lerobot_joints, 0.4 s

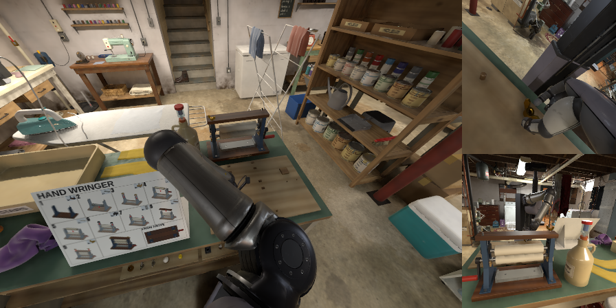R joints 109 2 -34 119 40 -47 154, 194 -312 29, -13 -16 -98, -79 61 1, 15, tips 13 20 104, 13 59 105, 6 37 62, -8 34 55. Torso joints 828. Base. Head -56 46. Camera 96 -69 682, 39 -58 -72, -83 -56 0
{"j1.pos": 109.3, "j2.pos": 2.3, "j3.pos": -33.9, "j4.pos": 118.7, "j5.pos": 40.5, "j6.pos": -46.8, "j7.pos": 154.0, "grip.pos": 19, "thumb_x.pos": 13.0, "thumb_y.pos": 20.0, "thumb_z.pos": 104.2, "index_x.pos": 12.7, "index_y.pos": 58.9, "index_z.pos": 105.4, "middle_x.pos": 5.6, "middle_y.pos": 36.9, "middle_z.pos": 62.4, "ring_x.pos": -8.5, "ring_y.pos": 33.9, "ring_z.pos": 55.1, "t1.pos": 827.7, "forward.pos": 0.0, "left.pos": 0.0, "turn_left.pos": 0.0, "pan.pos": -55.8, "tilt.pos": 45.6}

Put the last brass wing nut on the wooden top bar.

{"j1.pos": 108.2, "j2.pos": 2.8, "j3.pos": -33.3, "j4.pos": 118.1, "j5.pos": 40.9, "j6.pos": -45.6, "j7.pos": 153.7, "grip.pos": 8, "thumb_x.pos": 12.1, "thumb_y.pos": 24.9, "thumb_z.pos": 104.2, "index_x.pos": 12.7, "index_y.pos": 50.8, "index_z.pos": 105.4, "middle_x.pos": 5.5, "middle_y.pos": 37.0, "middle_z.pos": 62.4, "ring_x.pos": -8.5, "ring_y.pos": 33.9, "ring_z.pos": 55.2, "t1.pos": 827.7, "forward.pos": 0.1, "left.pos": 0.1, "turn_left.pos": 0.0, "pan.pos": -55.7, "tilt.pos": 45.6}
